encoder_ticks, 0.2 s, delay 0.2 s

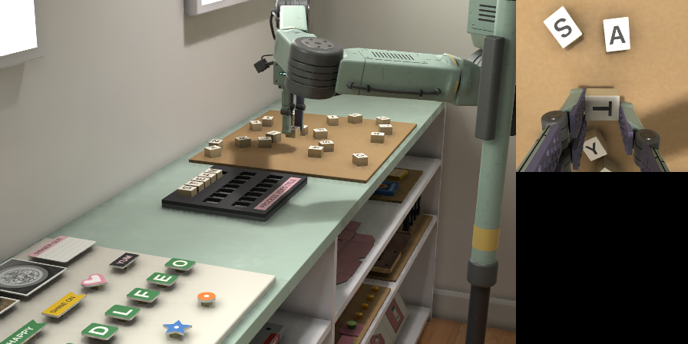R joints -74 95 80 108 83 98 -67, 669 164 71, 0 1 -100, -55 84 1, 29. Torso joints 550. Base. Camera -855 1239 547, 80 -52 -30, -54 -84 0
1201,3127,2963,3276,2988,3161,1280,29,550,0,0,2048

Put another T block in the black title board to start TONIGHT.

1023,3136,2953,3339,2966,3152,1657,0,554,0,0,2048
